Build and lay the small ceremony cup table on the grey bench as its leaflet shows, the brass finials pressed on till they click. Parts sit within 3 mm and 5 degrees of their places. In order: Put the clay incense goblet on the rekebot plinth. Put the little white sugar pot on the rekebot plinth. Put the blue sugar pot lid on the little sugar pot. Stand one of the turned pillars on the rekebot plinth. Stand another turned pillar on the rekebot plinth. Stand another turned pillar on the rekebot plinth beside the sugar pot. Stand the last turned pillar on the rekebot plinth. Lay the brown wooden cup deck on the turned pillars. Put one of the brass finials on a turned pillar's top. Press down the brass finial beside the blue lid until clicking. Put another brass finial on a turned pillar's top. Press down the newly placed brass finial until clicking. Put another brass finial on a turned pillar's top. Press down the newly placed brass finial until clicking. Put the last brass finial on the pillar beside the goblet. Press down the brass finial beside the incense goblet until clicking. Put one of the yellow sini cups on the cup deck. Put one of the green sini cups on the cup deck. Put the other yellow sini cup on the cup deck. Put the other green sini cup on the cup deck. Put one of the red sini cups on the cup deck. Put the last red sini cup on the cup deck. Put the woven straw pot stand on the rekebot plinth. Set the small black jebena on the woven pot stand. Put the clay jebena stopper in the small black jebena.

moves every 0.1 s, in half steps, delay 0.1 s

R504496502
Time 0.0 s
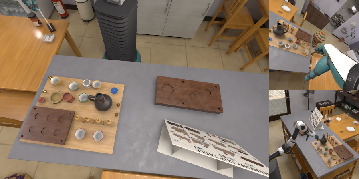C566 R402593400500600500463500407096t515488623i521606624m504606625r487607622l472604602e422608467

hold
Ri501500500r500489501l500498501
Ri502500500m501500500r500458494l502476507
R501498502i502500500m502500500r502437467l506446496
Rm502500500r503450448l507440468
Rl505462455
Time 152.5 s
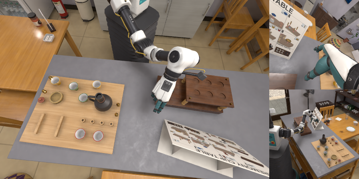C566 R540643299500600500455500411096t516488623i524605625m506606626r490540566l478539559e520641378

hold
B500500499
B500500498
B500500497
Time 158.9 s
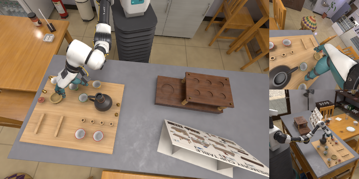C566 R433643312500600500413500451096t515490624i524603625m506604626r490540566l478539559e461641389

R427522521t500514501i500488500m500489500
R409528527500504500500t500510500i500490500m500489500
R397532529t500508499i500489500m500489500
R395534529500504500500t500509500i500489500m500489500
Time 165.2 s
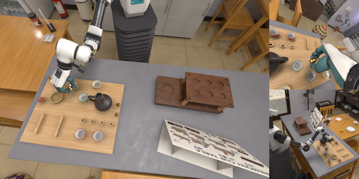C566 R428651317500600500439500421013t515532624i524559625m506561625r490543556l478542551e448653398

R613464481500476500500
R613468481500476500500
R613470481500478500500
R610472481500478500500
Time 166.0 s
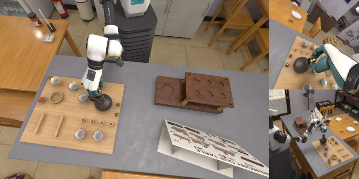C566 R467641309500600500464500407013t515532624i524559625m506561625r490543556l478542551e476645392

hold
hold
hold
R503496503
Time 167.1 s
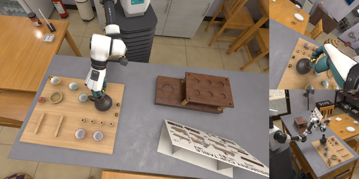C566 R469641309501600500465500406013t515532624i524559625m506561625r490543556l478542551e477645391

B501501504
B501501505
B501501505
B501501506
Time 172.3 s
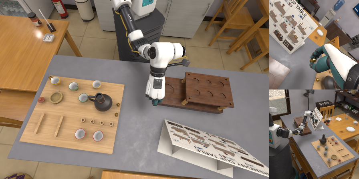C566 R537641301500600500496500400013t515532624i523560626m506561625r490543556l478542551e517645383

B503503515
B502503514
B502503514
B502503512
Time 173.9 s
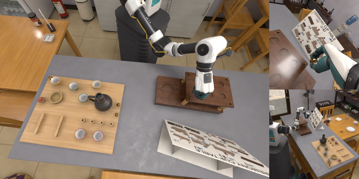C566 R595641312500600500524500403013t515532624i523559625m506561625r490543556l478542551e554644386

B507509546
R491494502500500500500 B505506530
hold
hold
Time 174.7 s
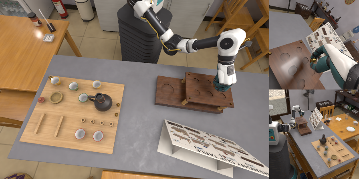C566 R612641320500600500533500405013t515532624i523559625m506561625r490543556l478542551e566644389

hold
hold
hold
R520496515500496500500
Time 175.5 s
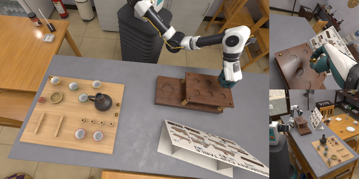C566 R624641327500600501541500409013t515532624i523559625m506561625r490543556l478542551e572642395

R595526560497478500500
R590538558499480498500
R581544553500482500500
R559544538500486500500
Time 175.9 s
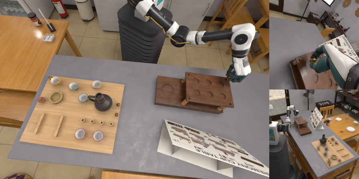C566 R642649338500600500553500415013t515532624i523559625m506561625r490543556l478542551e578641404

R530538522
R509524508
R501508504
hold
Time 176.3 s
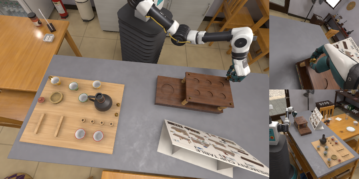C566 R646654340500600500556500417013t515532624i523559625m506561625r490543556l478542551e578642406

hold
hold
R500506503
R498518501
R498524501
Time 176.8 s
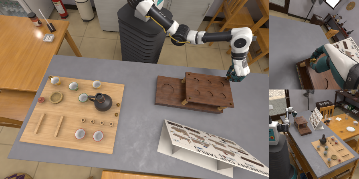C566 R646657340500600500556500417013t515532624i523559625m506561625r490543556l478542551e578643406

R498520501
R500510503
R498502504
hold
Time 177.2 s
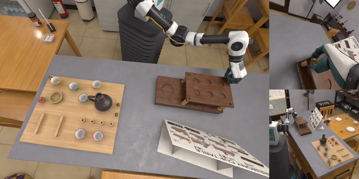C566 R646660340500600500556500417013t515532624i523559625m506561625r490543556l478542551e577645407

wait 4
R500498503
hold
hold
Rt503514496i499491497m500493497
Rt501505499i500497499m500498499
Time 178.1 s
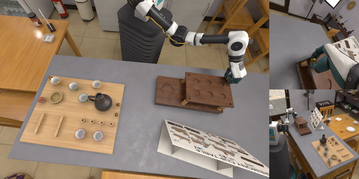C566 R646660340500600500556500417013t515532624i523559625m506561625r490543556l478542551e577645407

Rt500499500i500501500m500501500
Rt500497500i499503500m500503500
Rt500496500i500505500m500505500
Rt500492500i500511500m500509500r500500503l501498502
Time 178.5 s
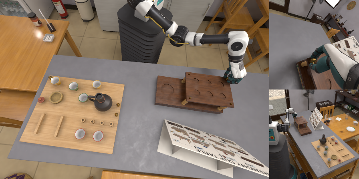C566 R646660340500600500556500417018t515529624i523562625m506563625r490543556l478542551e577645407

Rt500495500i500509500r500499504l500499503
Ri500505500m500504500r500498507l500498506
R498492501r499499504
R498476501r499501503l500500502
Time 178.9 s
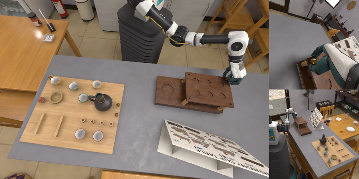C566 R646660340500600500556500417032t515524624i523571625m506571625r490541562l478540556e577645407

R500460500r500500502l501500502
R505450496r500500502
R510452490l501499502
R515468480r500499501
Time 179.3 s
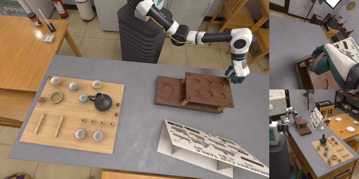C566 R647652338500600500556500417032t515523624i523571625m506571625r490541564l479539559e579640405

R516486475r500499501l500500501
R511498481
Rr500500501
Rr500500501
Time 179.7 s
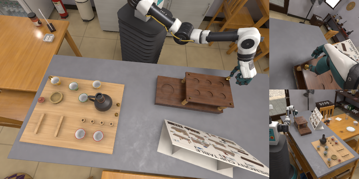C566 R649651334500600500556500417032t515523624i523571625m506571625r490540565l479539560e580635402

hold
hold
R501502504
R501508504
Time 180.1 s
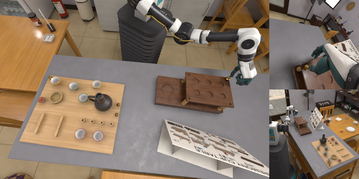C566 R649651335500600500556500417032t515523624i523571625m506571625r490540566l479539560e580635402

R501514504
R501516504
R499526506
R498532504t501499501
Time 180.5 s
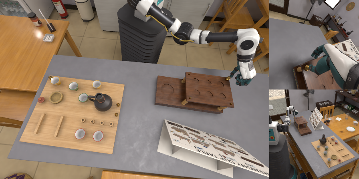C566 R650652335500600500556499417032t514524624i523571625m506571625r490540566l479539560e580635402

R500534503
hold
Rt501497502
Rt501496502
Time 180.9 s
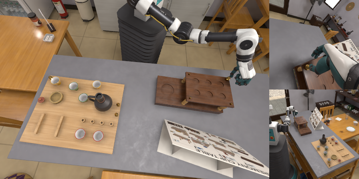C566 R649652335501600500556499417030t514526624i523571625m506571625r490540566l479539560e580635402

Rt502496502
R498522501t502495501
R500500503t502495501
R493478498
R481456492t501495501
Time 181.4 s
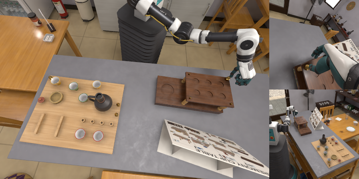C566 R649652335500600501556501417033t515523625i523571625m506571625r490540566l479539560e580635402

R452442482t500499500
R422448470t499502499
R399466458
R395480453
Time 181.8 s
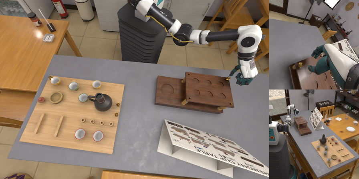C566 R639643330500600500556500417034t516522625i523571625m506571625r490540566l479539560e575637396

R408490456
R428492468
R455494482
hold
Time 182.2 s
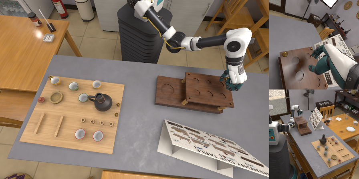C566 R622642322500600500556500417033t515523624i523571625m506571625r490540566l479539560e568642389

hold
hold
R500496503
hold
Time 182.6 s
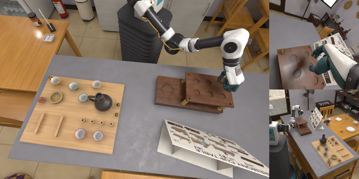C566 R621642321500600500556500417033t515523624i523571625m506571625r490540566l479539560e567642389

B500500495
B500500487
B500500476
B500500467
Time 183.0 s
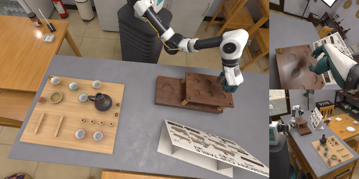C566 R616642318500600500553500415033t515523624i523571625m506571625r490540566l479539560e564642388

B500500457
B500500449
B499500441
B499500434
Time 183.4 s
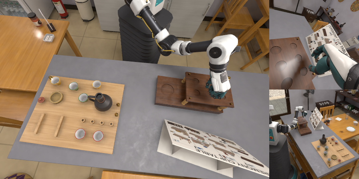C566 R596642309500600500542500409033t515523624i523571625m506571625r490540566l479539560e551642384

B500500429
B500500423
B500500421
B499500418
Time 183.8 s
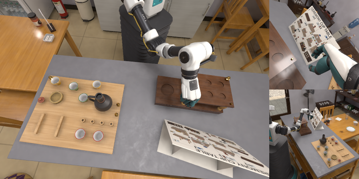C566 R554642299500600500519500402033t515523624i523571625m506571625r490540566l479539560e530642382

B499500416
B499500416
B500500418
B500500420
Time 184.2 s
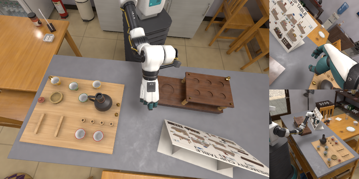C566 R515642299500600500498500400033t515523624i523571625m506571625r490540566l479539560e508642386

B500500423
B500501428
B499501434
B499500440
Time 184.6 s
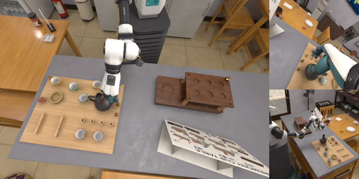C566 R477642307500600500476500403033t515523624i523571625m506571625r490540566l479539560e489642394

B500500449
B500500458
B500500467
B500500476
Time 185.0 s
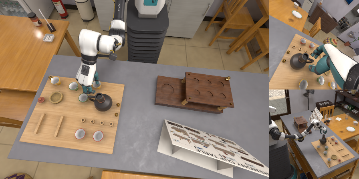C566 R454642317500600500463500407033t515523624i523571625m506571625r490540566l479539560e479642400

B500500486
hold
hold
hold
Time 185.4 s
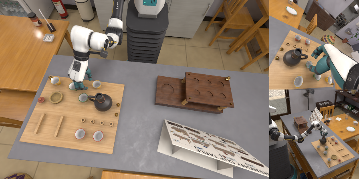C566 R448642320500600500459500409033t515523624i523571625m506571625r490540566l479539560e477642402

R480502511
R458510521
R428518535
R410524542
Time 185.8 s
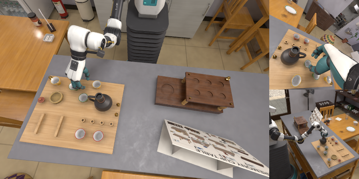C566 R441644323500600500460500409033t515523624i523571625m506571625r490540566l479539560e471645404

R398526546500502500500
R397528547
R398532546
R400532545
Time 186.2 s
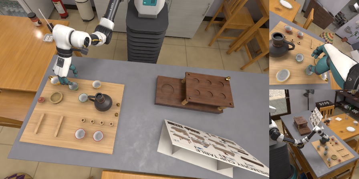C566 R420650332500600500459500409033t515523624i523571625m506571625r490540566l479539560e454649413

R400536545
R401540546500502500500
R401544546
R403546545
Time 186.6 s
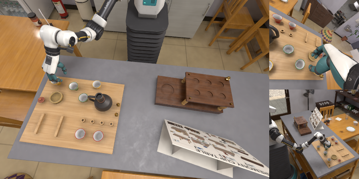C566 R400659340500600501458501409033t515523624i523571625m506571625r490540566l479539560e439650425

R406548543
R406552543498502501500
R407554541
R406554543
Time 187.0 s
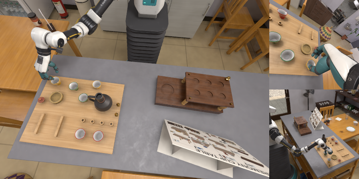C566 R382669348500600500458500409033t515523624i523571625m506571625r490540566l479539560e429649435

R410554542
R416552539
R443546528
R467536516
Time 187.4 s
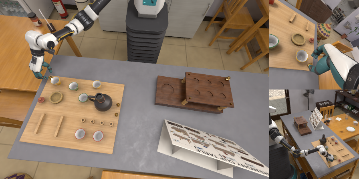C566 R365680355500600500457500410033t515523624i523571625m506571625r490540566l479539560e424645439

R491522508
hold
hold
hold
